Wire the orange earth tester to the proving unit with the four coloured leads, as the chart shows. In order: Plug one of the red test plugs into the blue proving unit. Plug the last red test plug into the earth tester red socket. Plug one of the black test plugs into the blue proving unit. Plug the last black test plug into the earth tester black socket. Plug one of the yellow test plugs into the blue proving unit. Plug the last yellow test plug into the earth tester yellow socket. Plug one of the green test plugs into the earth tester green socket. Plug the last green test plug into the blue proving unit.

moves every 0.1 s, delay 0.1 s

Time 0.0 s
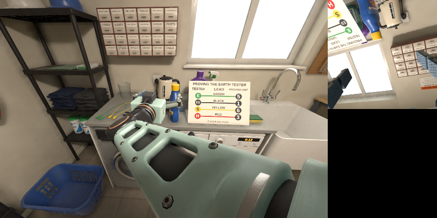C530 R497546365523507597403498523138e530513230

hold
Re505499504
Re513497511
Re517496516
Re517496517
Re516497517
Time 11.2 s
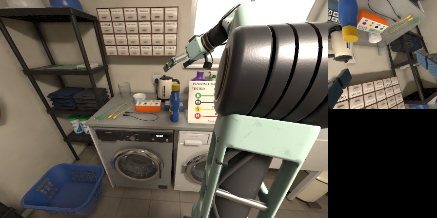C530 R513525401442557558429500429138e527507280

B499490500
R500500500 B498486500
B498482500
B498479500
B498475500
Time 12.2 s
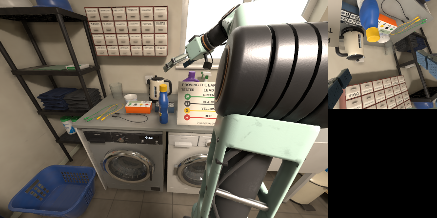C530 R513525401442557558429500429138e526507280

B496463500
B496463500
B496462501
B496462501
B496462500
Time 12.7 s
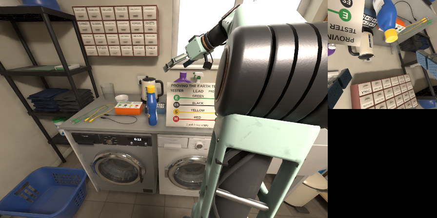C530 R513525401442557558429500429138e526507280

B496464500
B496465500
B496466500
B497468500
B497471500
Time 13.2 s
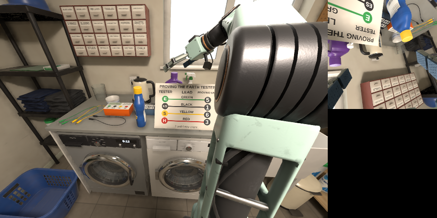C530 R513525401442557558429500429138e526507280

B497473500
B497476500
B498480500
B498483500
B499486500
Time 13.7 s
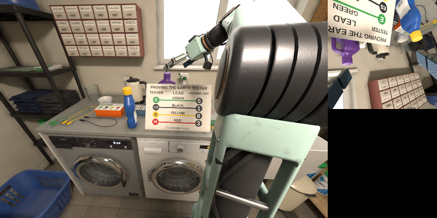C530 R513525401442557558429500429138e526507280

B499490500
B499494500
hold
B500498500
B501495500
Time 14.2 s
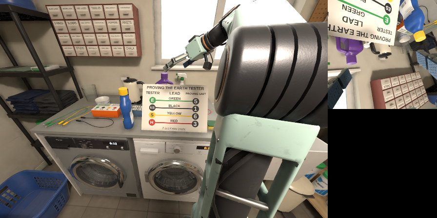C530 R513525401442557558429500429138e526507280

B501491500
B501487500
B500484500
B501481500
B501478500
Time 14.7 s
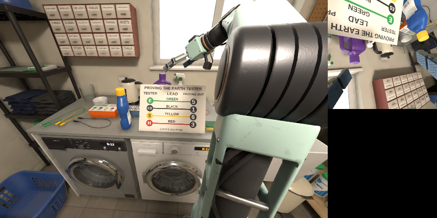C530 R513525401442557558429500429138e527507280

B502474500
B502472500
B502469500
B501468500
B501466500
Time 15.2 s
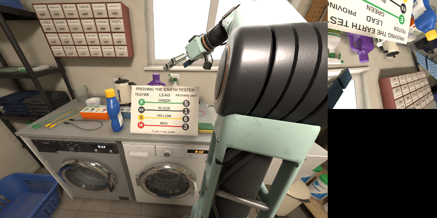C530 R513525401442557558429500429138e526507280

B502465500
B503463499
B502462499
B502462500
B502462500
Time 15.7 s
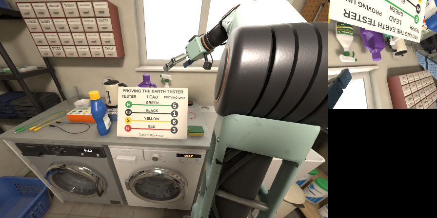C530 R513525401442557558429500429138e526507280

B502462500
B502463500
B502463500
B502464500
B502466500
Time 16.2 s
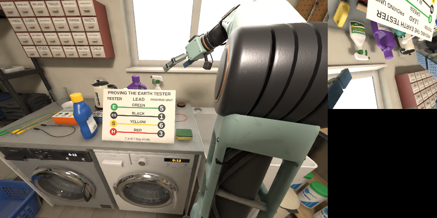C530 R513525401442557558429500429138e527507280

B502469500
B502471500
B502473500
B501476500
B501479500
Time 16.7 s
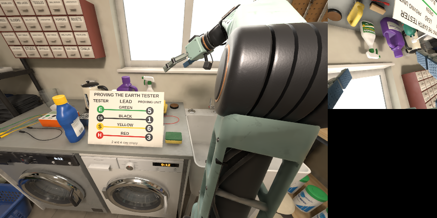C530 R513525401442557558429500429138e526507280

B501482500
B501485499
B500489499
B500493500
B500496501
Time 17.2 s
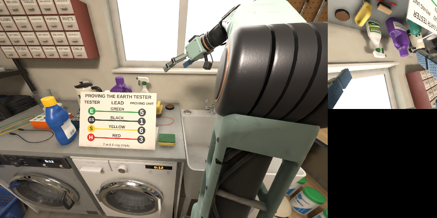C530 R513525401442557558429500429138e526507280

hold
hold
hold
R493513504499496498460
R486527509497491495460
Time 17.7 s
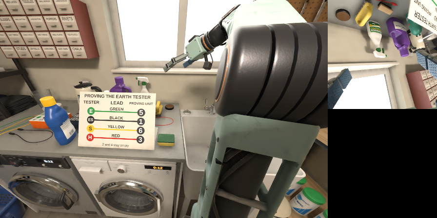C530 R513525401442557558429500429138e527507280

R481537513497487494460
R479541512497485493460
R479543511497485493460
R479543512498485493460
R477544511498484493460
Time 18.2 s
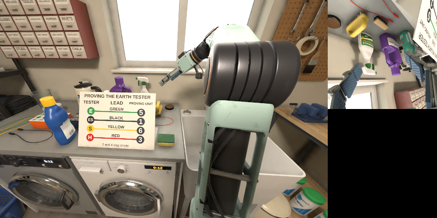C530 R503544407438567540448504414090e527510294

R477545510497484494460
R477544509496485495463
R476543508496485494500
R475542507497485494500
R475542504497484495500
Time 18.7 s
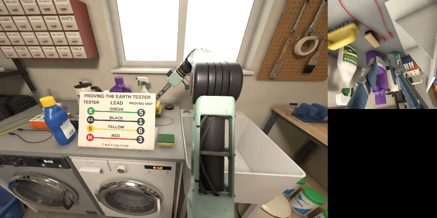C530 R490569412438576517477502403024e525519313

R475541502498484495500
R475538500499486495500
R479530498500489496500
R485522498500491497500
R492512499
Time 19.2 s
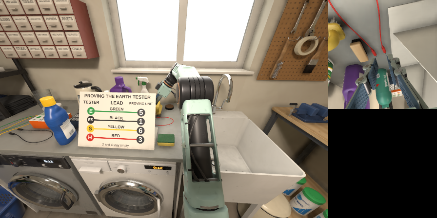C530 R477590413443582497505500400024e520530327

hold
hold
hold
R489510500500500504497
R477520499500499508500
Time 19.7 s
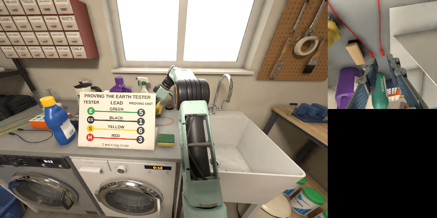C530 R475593413444583495509500400024e519531329

R470528499499499511500
R467531499499500512500
R470533499499500511500
R475531499500500509500
R484525500500500505500
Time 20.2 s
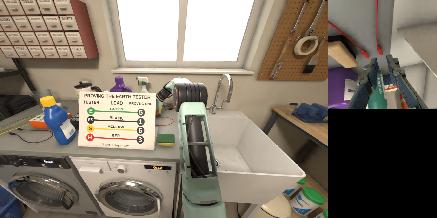C530 R459608412430571493510500401021e519536333

R491518499500500503500
R496509499
R499503500
hold
R500500500
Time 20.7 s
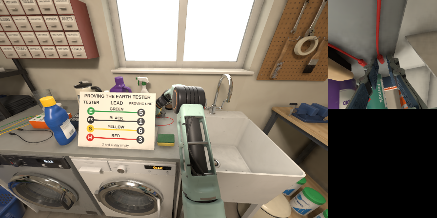C530 R454616412426567493510501401021e519539336

hold
R500501500
R500502500
R500503500
R500500500
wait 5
R500500500500500500479
hold
hold
hold
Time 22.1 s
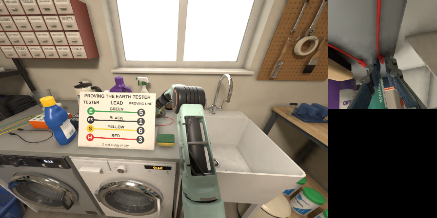C530 R454616412426567493510500401012e519539336

hold
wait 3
R500499500
R500495500e500495500
R500490500e500489500
R500485500e500484500
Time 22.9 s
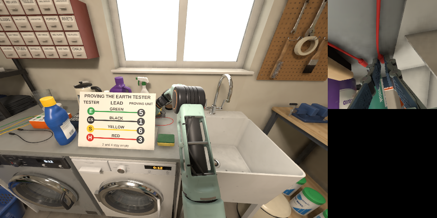C530 R454616412426567493510500401011e519539336

R500481500e500481500
R500476500e500478499
R500473500e499477498
R500476500e499478499
R500479500e500479500
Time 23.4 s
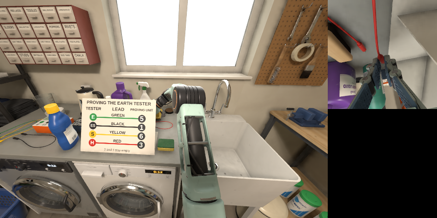C530 R454614412426567493510500401011e519539335

R500481501e501480500
R500479501e500479500
R500479500e500479500
R500478500e500478499
R500478500e500479500
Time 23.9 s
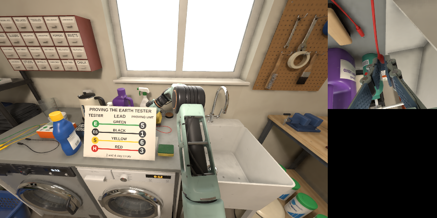C530 R454614412426567493510500401011e519539335

R500478500e500479500
R500479500e500479500
R500480500e500479500
R500481500e500480500
R500479500e500479500
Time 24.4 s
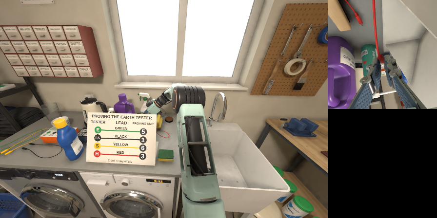C530 R454614412426567493510501401011e519539335

R500479500e500479500
R500480500e500479500
R500480500e500479500
R500480500e500479500
R500484500e500480501
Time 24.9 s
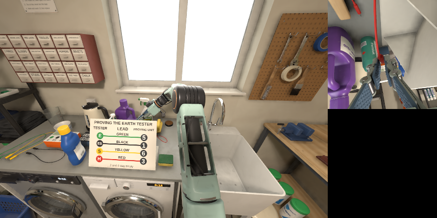C530 R454614412426567493510501401011e519539335

R500490500e500486501
R500496500e501494500
hold
hold
R499482503500503502500
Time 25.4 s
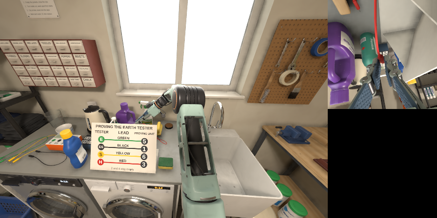C530 R454616412426567493510501401011e519539336

R497465506500506505500
R497454507500507507500
R496451508500508508500
R495448509500509509500
R495447508501509509500
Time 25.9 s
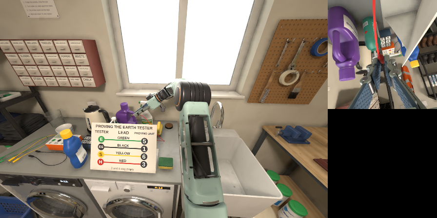C530 R453598415420559501499501400011e521533331

R496448508501508509500
R496448509500508509500
R497449508501508508500
R496447507502508508500
R496448504502508507500
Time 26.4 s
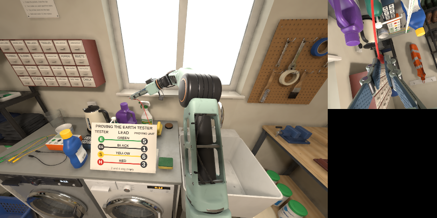C530 R450569420412546515483500401011e523526323

R497447504502508507500
R497447504502507507500
R498448504502507508500
R497446504503507508500
R498446503503507507500
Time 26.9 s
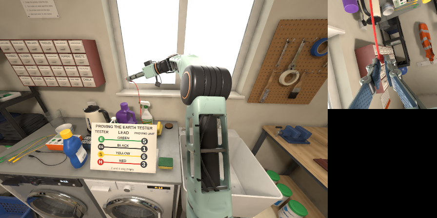C530 R448540422410533529470500405011e523520315

R498447502503507507500
R499448501503507507500
R501447497503507508500
R503448493504506507500
R505447491505505507500
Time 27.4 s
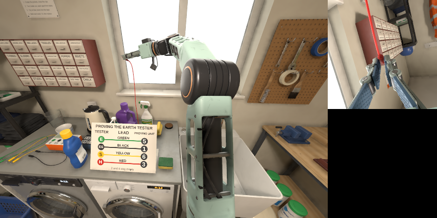C530 R448511422411520542457500409011e522516308

R505447490504505507500
R505449489504505507500
R505448489505505507500
R506449489504504507500
R506449489504504507500
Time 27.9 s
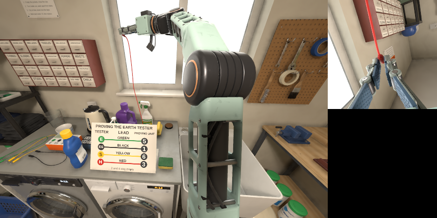C530 R451482417414505551449501414011e522512301

R505450489505505507500
R504449489505505507500
R505448488504504507500
R506451490504504507500
R505459492504504506500
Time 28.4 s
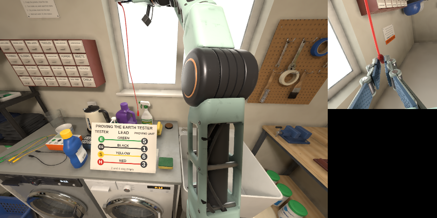C530 R454454410419491558442501418011e521512299

R502469494503503505500
R501483497
hold
hold
R500500500
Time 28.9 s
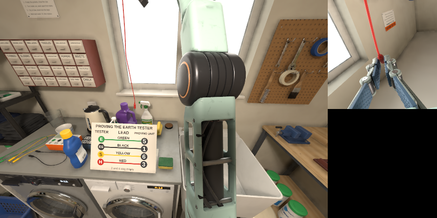C530 R455441407422483561439500421011e519513302

hold
hold
hold
hold
hold
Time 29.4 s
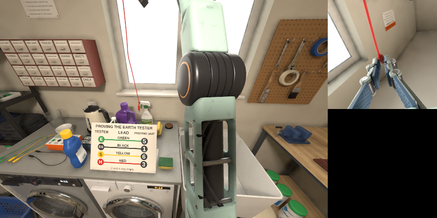C530 R455441407422483560439500421011e519513302

hold
hold
hold
hold
hold
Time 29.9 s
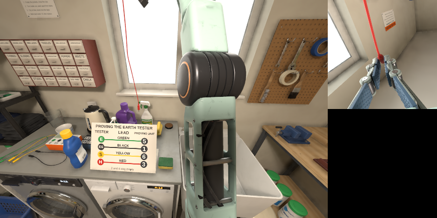C530 R455441407422483560439500421011e519513302

hold
hold
hold
hold
hold
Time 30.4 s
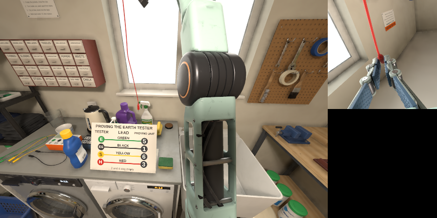C530 R455441407422483560439500421011e519513302

hold
hold
hold
hold
hold
hold
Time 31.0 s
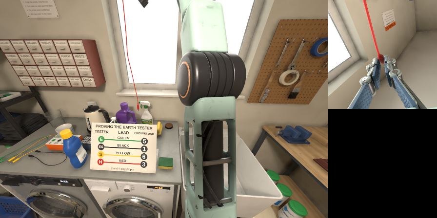C530 R455441407422483560439500421011e519513302

hold
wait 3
B500501499
B500504499
B500506498
B500509497
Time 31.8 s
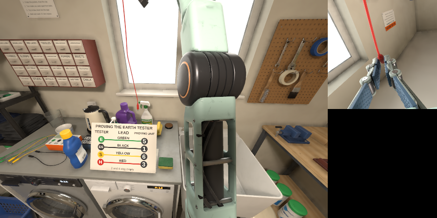C530 R455441407422483560439500421011e519513302

B500511495
B500513495
B500515494
B501518493
B501520492
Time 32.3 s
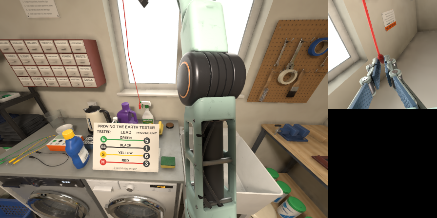C530 R455441407422483560439500421011e519513302

B500522491
B500524491
B501525490
B501527489
B500529488
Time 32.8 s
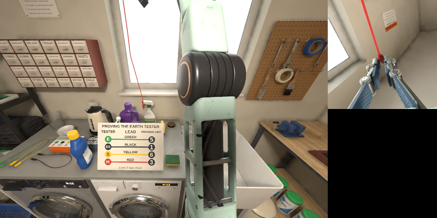C530 R455441407422483560439500421011e519513302

B500531488
B501532488
B501534487
B501535486
B501536486
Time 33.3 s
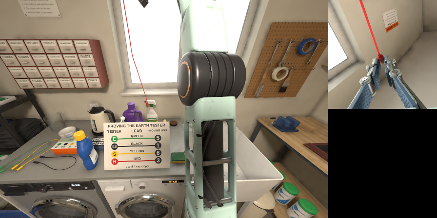C530 R455441407422483560439500421011e519513302

B501537486
B501538485
B501538485
B501540484
B501540484
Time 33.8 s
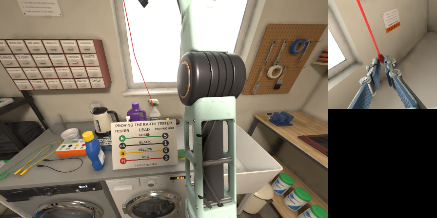C530 R455441407422483560439500421011e519513302

B501540484
B501540484
B501540484
B501540485
B501539485
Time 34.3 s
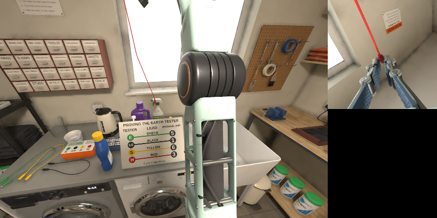C530 R455441407422483560439500421011e519513302

B501539485
B501538485
B501538485
B501537485
B501535486
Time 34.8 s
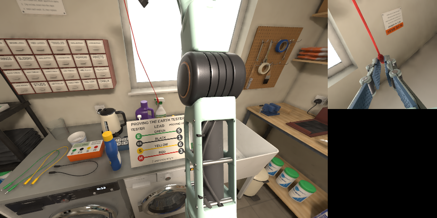C530 R455441407422483560439500421011e519513302

B500534487
B500534487
B501532488
B501529488
B501528488
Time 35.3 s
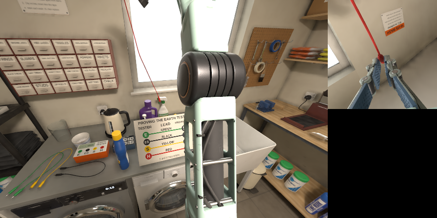C530 R455441407422483560439500421011e519513302

B500527489
B500526490
B500524491
B501521492
B501518493
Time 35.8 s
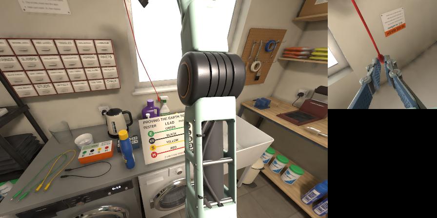C530 R455441407422483560439500421011e519513302

B500517494
B500515494
B500512495
B500510496
B500508497
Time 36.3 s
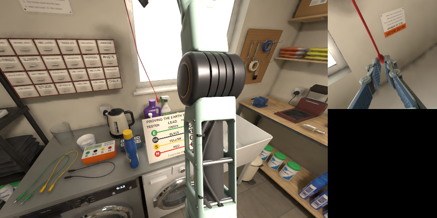C530 R455441407422483560439500421011e519513302

B500506498
hold
hold
B501502500
B502505500
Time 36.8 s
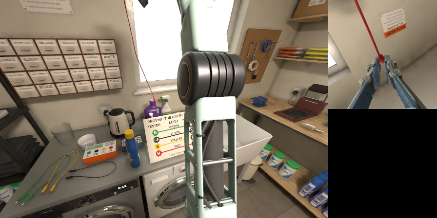C530 R455441407422483560439500421011e519513302

B502509500
B502511500
B503514500
B504517500
B504519500
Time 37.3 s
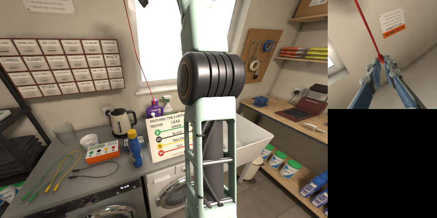C530 R455441407422483560439500421011e519513302

B505522500
B505524500
B506526500
B506528500
B507530500
